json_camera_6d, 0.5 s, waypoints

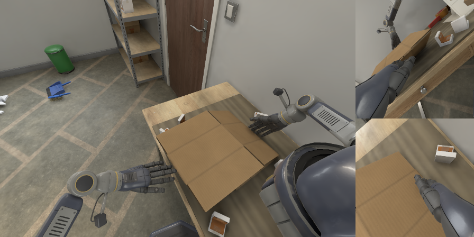R 334 66 714, -74 63 23, 26 -5 96, 28, tips 55 104 74, 26 140 101, 4 154 101, -18 144 98, -40 123 85. L -102 257 591, 28 54 79, -91 41 4, 31, tips 55 -103 75, 26 -141 101, 3 -157 96, -18 -145 97, -40 -123 85. Base. Head -20 50. Camera 679, 0 -64 -77
{"right": {"position": [0.334, 0.066, 0.714], "rotation": [-0.619, -0.774, 0.131, 0.264, -0.047, 0.963], "gripper": 0.028, "thumb": [0.055, 0.104, 0.074], "index": [0.026, 0.140, 0.101], "middle": [0.004, 0.154, 0.101], "ring": [-0.018, 0.144, 0.098], "little": [-0.040, 0.123, 0.085]}, "left": {"position": [-0.102, 0.257, 0.591], "rotation": [0.302, 0.734, -0.608, -0.912, 0.407, 0.039], "gripper": 0.031, "thumb": [0.055, -0.103, 0.075], "index": [0.026, -0.141, 0.101], "middle": [0.003, -0.157, 0.096], "ring": [-0.018, -0.145, 0.097], "little": [-0.040, -0.123, 0.085]}, "base": [0.000, 0.000, 0.000], "head": [-0.350, 0.872]}

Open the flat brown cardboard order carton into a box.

{"right": {"position": [0.303, 0.084, 0.703], "rotation": [-0.611, -0.780, 0.136, 0.210, 0.006, 0.978], "gripper": 0.013, "thumb": [0.056, 0.104, 0.074], "index": [0.027, 0.143, 0.097], "middle": [0.003, 0.137, 0.117], "ring": [-0.019, 0.135, 0.107], "little": [-0.040, 0.123, 0.085]}, "left": {"position": [-0.107, 0.243, 0.569], "rotation": [0.303, 0.731, -0.611, -0.916, 0.400, 0.024], "gripper": 0.029, "thumb": [0.055, -0.103, 0.075], "index": [0.027, -0.144, 0.097], "middle": [0.002, -0.154, 0.101], "ring": [-0.018, -0.145, 0.097], "little": [-0.040, -0.123, 0.085]}, "base": [0.000, 0.000, 0.000], "head": [-0.352, 0.872]}
